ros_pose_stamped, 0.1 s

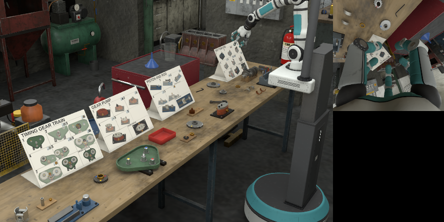R 585 -149 434, 54 -16 -83, 80 -23 56, 59, tips 0 -38 147, 36 -12 147, 22 30 147, -22 30 147, -35 -11 147. Base. Camera -832 2641 1247, 55 -73 -41, -80 -60 0
pose: {position: {x: 0.5846, y: -0.1494, z: 0.4335}, orientation: {x: 0.765, y: 0.574, z: 0.175, w: 0.234}}
gripper: {position: 0.0589}
thumb: {thumb_x: 0.0000, thumb_y: -0.0377, thumb_z: 0.1469}
index: {index_x: 0.0357, index_y: -0.0116, index_z: 0.1468}
middle: {middle_x: 0.0220, middle_y: 0.0304, middle_z: 0.1465}
ring: {ring_x: -0.0219, ring_y: 0.0300, ring_z: 0.1467}
little: {little_x: -0.0352, little_y: -0.0114, little_z: 0.1466}
base: {forward: 0.0000, left: 0.0000, turn_left: 0.000}

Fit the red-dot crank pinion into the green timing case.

pose: {position: {x: 0.5848, y: -0.1494, z: 0.4187}, orientation: {x: 0.765, y: 0.574, z: 0.175, w: 0.234}}
gripper: {position: 0.0593}
thumb: {thumb_x: 0.0000, thumb_y: -0.0378, thumb_z: 0.1474}
index: {index_x: 0.0360, index_y: -0.0117, index_z: 0.1469}
middle: {middle_x: 0.0221, middle_y: 0.0308, middle_z: 0.1469}
ring: {ring_x: -0.0221, ring_y: 0.0300, ring_z: 0.1469}
little: {little_x: -0.0361, little_y: -0.0117, little_z: 0.1469}
base: {forward: 0.0000, left: -0.0001, turn_left: 0.000}
